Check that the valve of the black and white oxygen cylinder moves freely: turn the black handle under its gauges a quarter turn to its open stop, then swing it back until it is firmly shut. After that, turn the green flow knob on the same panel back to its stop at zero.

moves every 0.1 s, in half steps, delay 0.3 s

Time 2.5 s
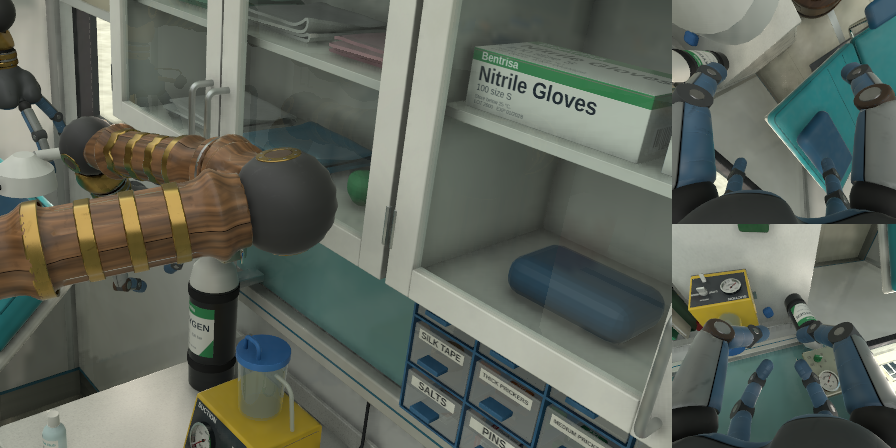C523 R434647536517586547508451587061t500457678i537500678m500537678r463500678e494569429 L351633611510600501438507422196t500610679i610500679m500390679r390500679e246580581

R501514539511476476500i502500501m500502501r498500501
R499514539512476473500t500509497i487500495m500487495r513500495
R499514539512478473500t500502500i501500500m500501500r499500500e485504537
R497514538510480472500t500505498i493500497m500493497r507500497
R493516540509482470500t500497502i508500503m500508503r492500503
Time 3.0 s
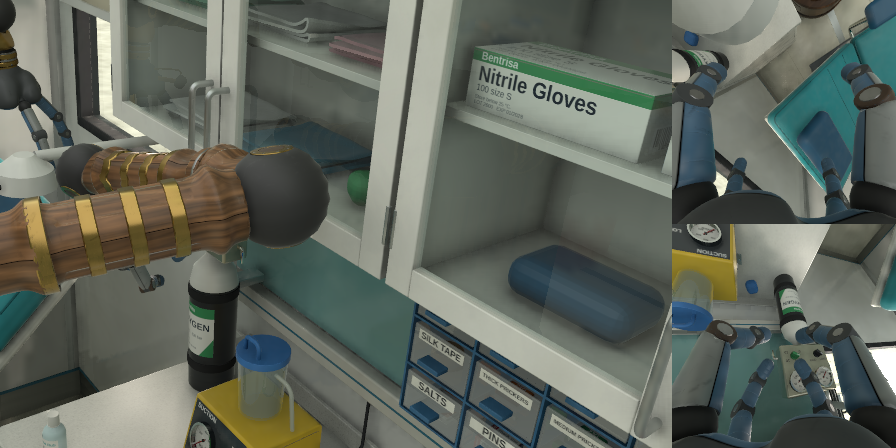C523 R434651548522578559477445580056t500461679i536500678m500536679r464500679e492570436 L351633611510600501438507422196t500610679i610500679m500390679r390500679e246580581

R492518543510484467500i505500502m500505502r495500502
R490518543509486466500
R488516542509490466500e461512571
R486516543509494466500e454512576
R482516545508498464500e443520585
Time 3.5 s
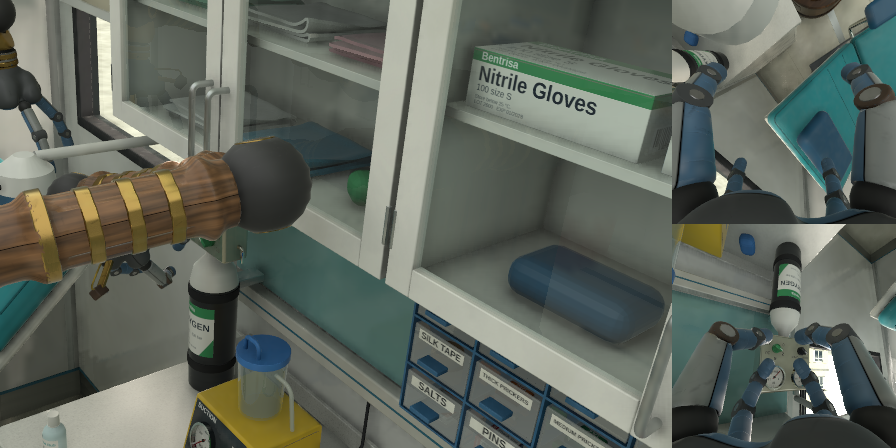C523 R433656562531563571444451567052t500464679i535500678m500535678r465500678e487572448 L351633611510600501438507422196t500610679i610500679m500390679r390500679e246580581

R479516544508502464500e438526585
R478514540508506464500e430530586
R477512538508510464500e423534585
R474508535511512465500e419538580
R472508531511512465500e413538576
